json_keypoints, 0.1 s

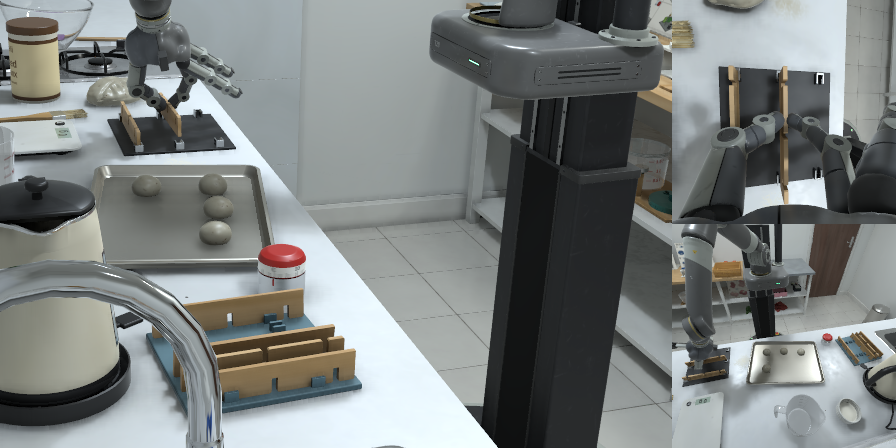R 523 -401 63, -20 -39 -90, -98 11 17, 0, tips 0 -11 175, 30 125 157, 0 12 177, -30 125 157. Camera 1006 1550 643, -36 -85 -38, -93 38 4
{"arm": {"points": [546.6, -355.0, 170.6, 532.9, -402.5, 60.8, 512.8, -400.2, 64.3], "thumb": [0.0, -11.3, 175.1], "index": [30.3, 124.9, 156.8], "middle": [0.0, 12.5, 177.4], "ring": [-30.3, 124.9, 156.8]}}

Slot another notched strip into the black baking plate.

{"arm": {"points": [547.0, -356.1, 166.3, 533.1, -403.7, 56.5, 513.5, -401.5, 59.9], "thumb": [0.0, -0.9, 170.5], "index": [30.3, 125.7, 156.5], "middle": [0.0, -0.2, 172.2], "ring": [-30.3, 125.7, 156.5]}}
